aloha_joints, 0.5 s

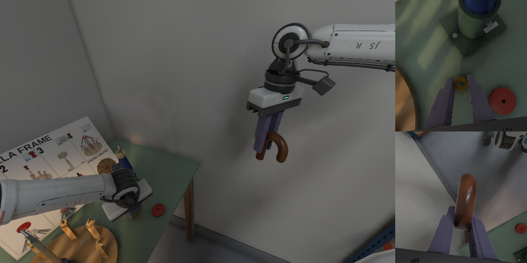R joints -25 116 35 109 -66 89 -148, 391 -372 306, 0 0 -100, 0 100 0, 22. L joints 92 -1 -127 73 -99 52 98, 557 1 24, 34 2 -94, 24 -97 7, 24. Torso joints 372. Base. Camera 149 -41 600, 74 -39 -56, -46 -89 0
[1.603, -0.014, -2.221, 1.271, -1.734, 0.900, 1.705, 0.18, -0.436, 2.021, 0.609, 1.905, -1.150, 1.556, -2.582, 0.17, 0.372, 0.000, 0.000, 0.000]

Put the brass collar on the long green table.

[1.588, -0.019, -2.227, 1.256, -1.741, 0.892, 1.707, 0.35, -0.436, 2.021, 0.609, 1.906, -1.149, 1.557, -2.582, 0.00, 0.372, 0.000, 0.000, 0.000]
